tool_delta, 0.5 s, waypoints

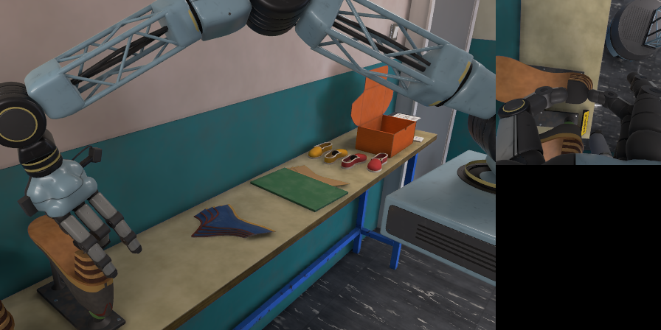R -295 453 693, 20 95 23, 81 -3 -59, 32, tips 0 -30 158, 30 95 176, 0 25 160, -30 95 176. Camera 1468, 1 39 92, 100 -1 0

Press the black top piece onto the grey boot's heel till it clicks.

R499500503500499500485t500507497i500501500m500490496r500500500
